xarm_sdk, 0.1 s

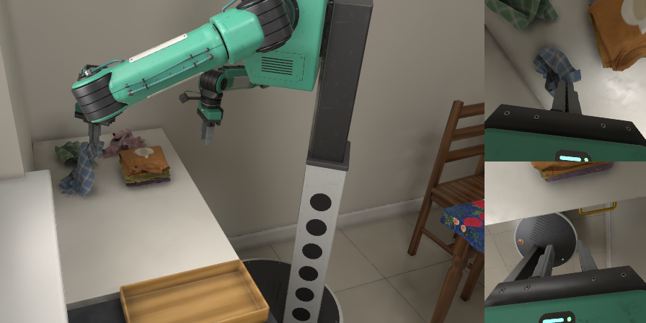R 295 -66 913, 8 6 -100, 59 -81 0, 40. L 601 132 947, 11 4 -99, -99 0 -11, 2. Base. Camera -108 1314 1633, 17 -86 -49, -97 -23 7
right.set_servo_cartesian([295.2, -66.4, 913.4, -179.8, -5.5, 35.9])
right.set_gripper_position(307)
left.set_servo_cartesian([600.6, 131.9, 946.7, -173.5, 2.3, -89.6])
left.set_gripper_position(17)
base.move(0.0, 0.0, 0.0)

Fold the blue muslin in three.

right.set_servo_cartesian([295.2, -66.5, 913.4, -179.8, -5.5, 35.9])
left.set_servo_cartesian([595.3, 145.8, 983.2, -171.4, 2.2, -87.6])
left.set_gripper_position(2)
